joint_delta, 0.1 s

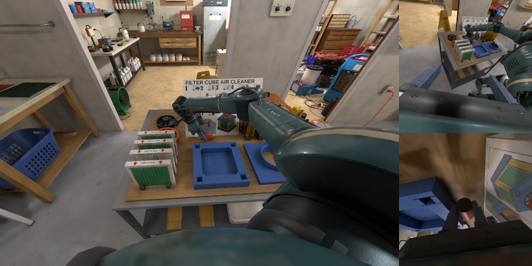R joints 79 35 -101 57 -102 98 -35, 515 -380 57, -31 -39 -87, 84 -54 -7, 31. L joints -6 76 59 112 -42 96 -26, 298 340 464, 33 -79 -52, -92 -40 1, 110. Torso joints 413. Base. Head -36 41. Camera 98 -49 549, 61 -44 -66, -59 -81 0

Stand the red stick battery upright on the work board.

R519546543549535479522469 B500500500 E500500
